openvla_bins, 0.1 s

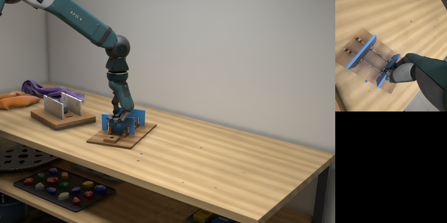R -182 20 1673, -57 67 48, 70 70 -14, 0, tips 40 58 114, 20 43 119, 5 45 116. Base. Camera 602, 3 -95 -30

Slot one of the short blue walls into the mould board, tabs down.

128 128 128 128 128 128 0 128 128 128 128 128 128 128 128 128 128 128 128
